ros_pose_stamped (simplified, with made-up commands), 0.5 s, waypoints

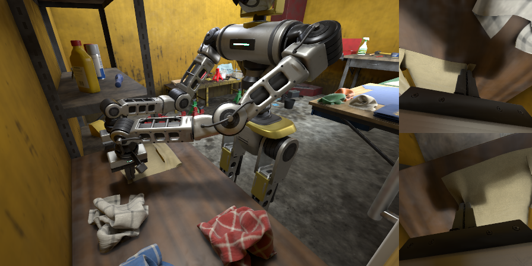R 531 -212 834, 1 -8 -100, -100 3 -2, 2. L 530 -60 836, 2 -31 -95, 100 -1 2, 2. Base. Camera 590 516 1269, -46 -76 -46, -85 52 -2
right_pose: {position: {x: 0.5307, y: -0.2122, z: 0.8340}, orientation: {x: 0.695, y: -0.718, z: 0.034, w: 0.024}}
right_gripper: {position: 0.0018}
left_pose: {position: {x: 0.5303, y: -0.0599, z: 0.8356}, orientation: {x: 0.704, y: 0.693, z: -0.103, w: 0.117}}
left_gripper: {position: 0.0018}
base: {forward: 0.0000, left: 0.0000, turn_left: 0.000}

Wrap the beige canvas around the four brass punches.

right_pose: {position: {x: 0.5150, y: -0.2123, z: 0.8775}, orientation: {x: 0.693, y: -0.715, z: 0.087, w: -0.031}}
right_gripper: {position: 0.0036}
left_pose: {position: {x: 0.5129, y: -0.0590, z: 0.8742}, orientation: {x: 0.707, y: 0.691, z: -0.030, w: 0.150}}
left_gripper: {position: 0.0035}
base: {forward: 0.0001, left: 0.0000, turn_left: 0.000}
